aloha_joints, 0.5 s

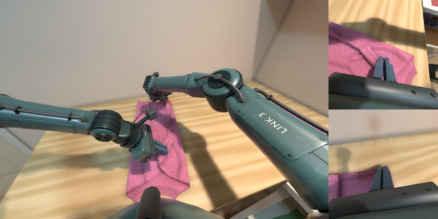R joints 96 -7 -125 42 -104 66 -129, 700 -70 818, 58 -36 -73, 0 -90 44, 3. L joints 101 36 -111 128 78 -31 16, 346 -27 839, 9 -67 -74, -99 -15 1, 4. Torso joints 264. Base. Camera 115 -8 1204, 78 -7 -63, -9 -100 0
[1.761, 0.636, -1.942, 2.231, 1.353, -0.549, 0.278, 0.04, 1.668, -0.122, -2.187, 0.736, -1.816, 1.145, -2.246, 0.03, 0.264, 0.000, 0.000, 0.000]

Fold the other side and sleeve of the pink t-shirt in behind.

[1.741, 0.701, -1.986, 2.211, 1.502, -0.504, 0.006, 0.06, 1.627, -0.146, -2.137, 0.683, -1.881, 1.180, -2.272, 0.00, 0.263, 0.000, 0.000, 0.000]
